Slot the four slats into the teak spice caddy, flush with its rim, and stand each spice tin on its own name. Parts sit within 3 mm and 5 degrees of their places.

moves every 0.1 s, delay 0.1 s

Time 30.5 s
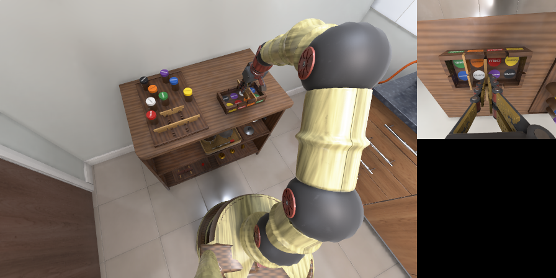C562 R545670414487594532407500463005e549546304

R500504499500499500500
R501504499
R501504499
R501504499
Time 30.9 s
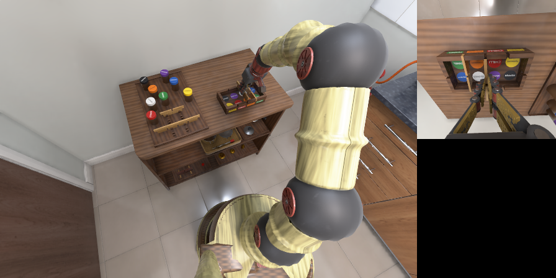C562 R545672414487594532407500463005e549547305

R501505499
R501505499
R500504499
R500503499
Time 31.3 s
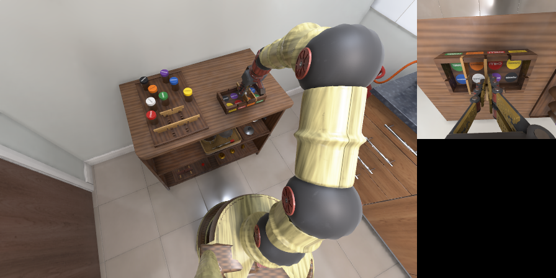C562 R545675414487594532407500463005e549548306

R500504499
R501504499
R501504499
R501503499
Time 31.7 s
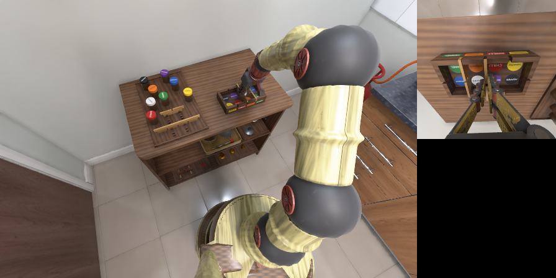C562 R545677414487594532407500463005e549549308

R501504499
R501504499
R500504499
R500504499
